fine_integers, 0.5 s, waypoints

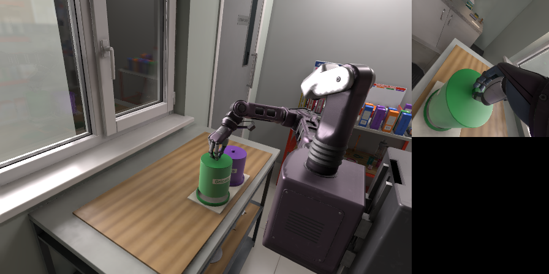R 400 -219 203, 2 8 -100, 25 97 8, 7, tips 13 29 104, 21 48 105, 5 49 106, -8 36 47, -18 35 43. Base. Camera 53 504 667, 44 -79 -43, -85 -52 9
39975,-21916,20293,3928,31023,1225,744,1271,2863,10406,2077,4790,10520,526,4945,10565,-818,3558,4694,-1833,3497,4272,0,0,0

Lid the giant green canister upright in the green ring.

40070,-21827,18449,3924,31032,1219,0,1365,4411,9827,1894,4092,10248,504,4241,10205,-831,3485,4747,-1805,3500,4267,3,3,0
